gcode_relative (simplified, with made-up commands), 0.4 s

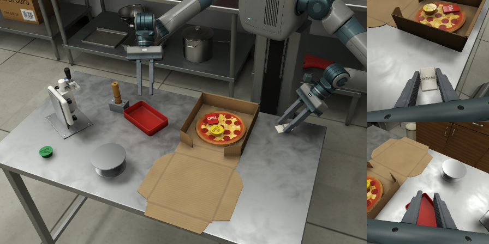R 819 -89 164, 56 41 -72, 60 -80 0, 29. L 541 347 19, 52 -41 -75, -62 -79 0, 40. Base. Camera 1592 755 1030, -56 -49 -67, -62 78 -5

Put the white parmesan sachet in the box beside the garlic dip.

T1 G91 G1 X3.8 Y-3.2 Z1.1 A0.0 B0.0 C-0.4 S24.5
T2 G91 G1 X-4.8 Y3.7 Z42.8 A-0.1 B0.1 C0.0 S36.7
